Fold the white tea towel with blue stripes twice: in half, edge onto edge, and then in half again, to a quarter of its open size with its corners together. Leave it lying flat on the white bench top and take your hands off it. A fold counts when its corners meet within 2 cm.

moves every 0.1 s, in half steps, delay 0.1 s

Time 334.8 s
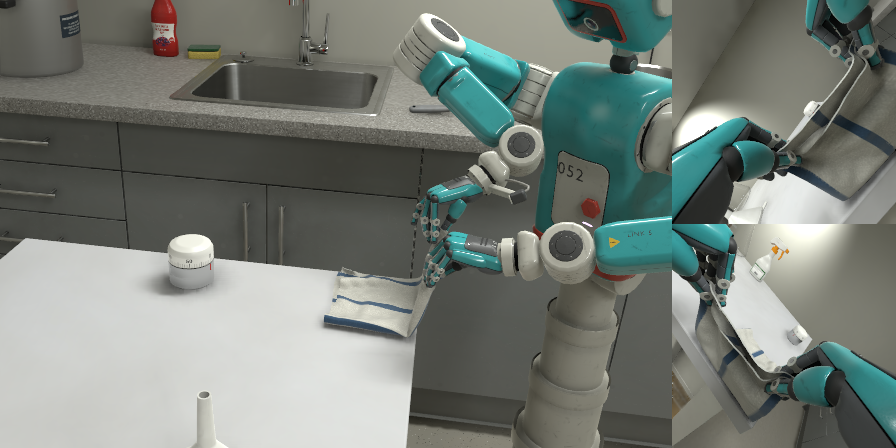C526 R537610473475595479404473490000t509524584i514531582m502532584r492528580l482555572e537557519 L533610446441579518575561476000t511473583i515466583m504468584r492472581l482470572e618580427

hold
R501500503
hold
R500500504
R500502504 L501502505
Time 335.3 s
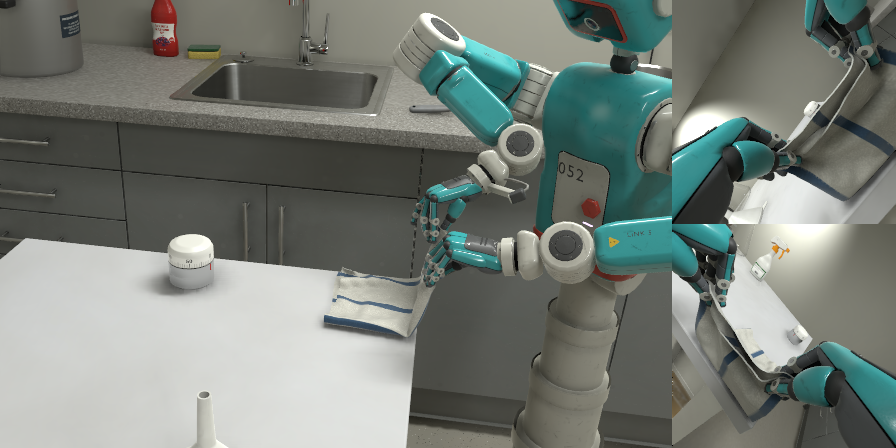C526 R537610473475595479404472490000t509524584i514531582m502532584r492528580l482555572e537558519 L534610446441579518575561477000t511473583i515466583m504468584r492472581l482470572e618580427

hold
hold
hold
R483498506501500498500 L483498506499500497500
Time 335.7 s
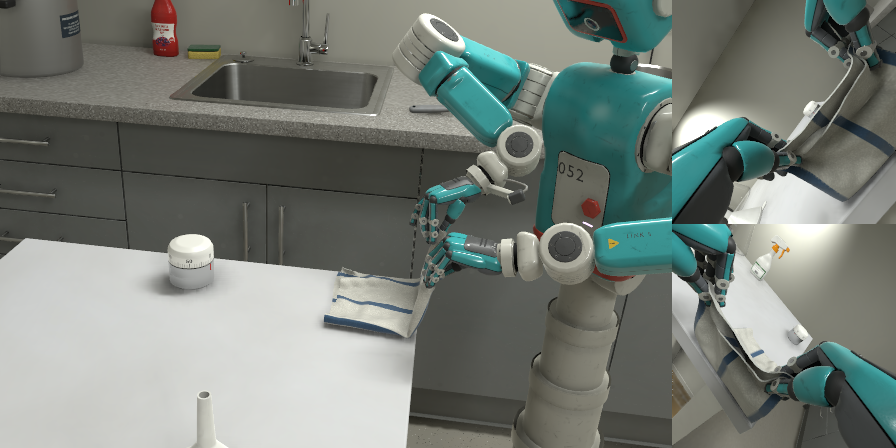C526 R537611473475595479404472490000t509524584i514531582m502532584r492528580l482555572e537558519 L534611446441579518575561477000t511473583i515466583m504468584r492472581l482470572e618580427

R462498510500500496500 L462498510499502495500
R449500512501500494500 L448502513498502492500
R447504511 L445504514497500489500
R451512508502500497500 L449510512496498491500
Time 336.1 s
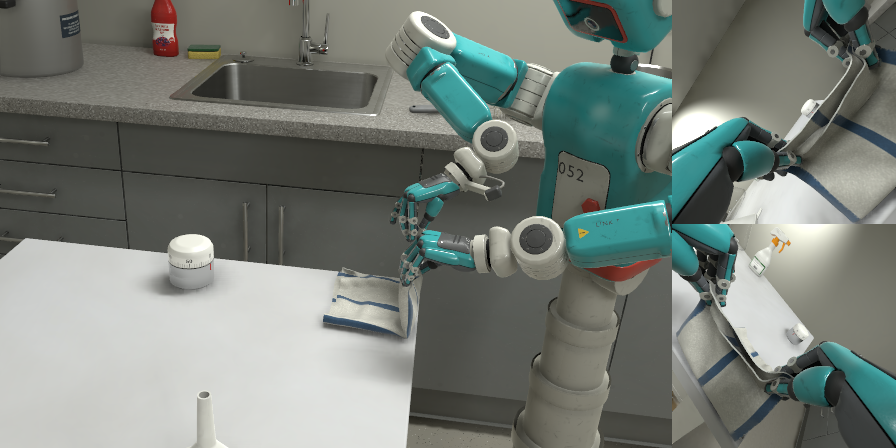C526 R527611474478596480403476490000t509524584i514531582m502532584r492528580l482555572e533558526 L524611448446582518579557475000t511473583i515466583m504468584r492472581l482470572e606575430

R455522508504502498500 L453518512496496491500
R458528508504502498500 L456528511497496489500
R461532507504502498500 L459532511497496489500
R464536509 L462536510498496492500
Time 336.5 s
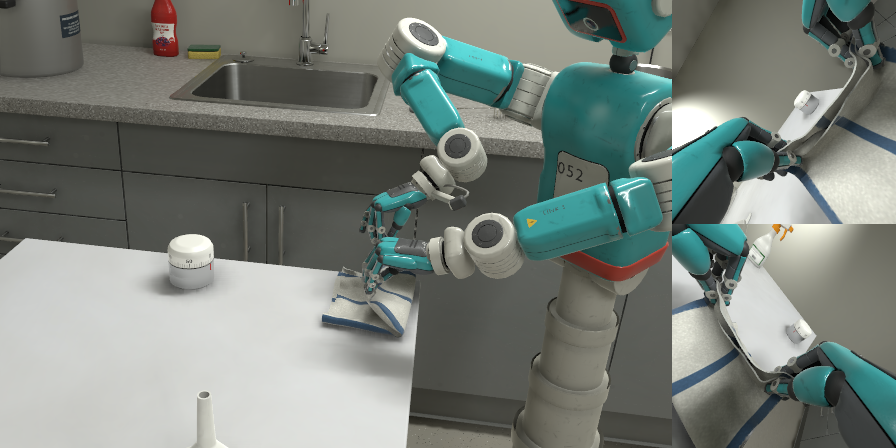C526 R519616475480596483403478490000t509524584i514531582m502532584r492528580l482555572e532561528 L515616449451586515583551476000t511473583i515466583m504468584r492472581l482470572e596574436

R468538507501502498500 L466540510497498494500
R476538505501502498500 L476538509497498494500
R484534504 L484532507
R494520503 L495518504499500497500
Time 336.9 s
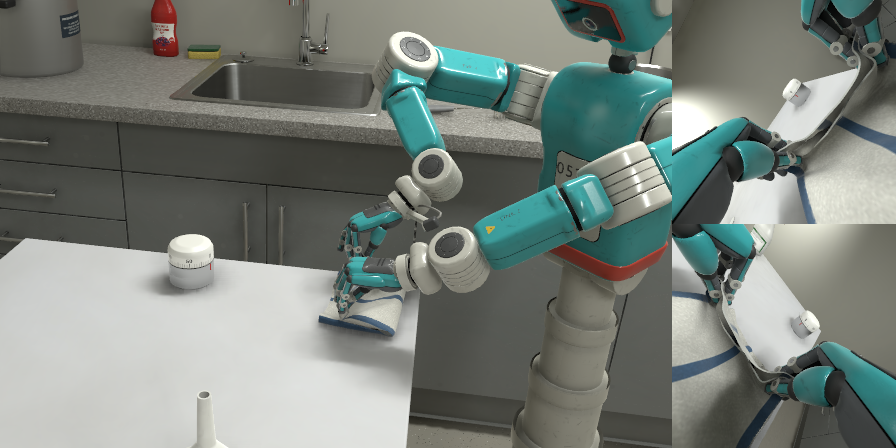C526 R512624476481597484403479491000t509524584i514531582m502532584r492528580l482555572e530566529 L507624451456589512586546476000t511473583i515466583m504468584r492472581l482470572e586577444

hold
L508500502
hold
hold
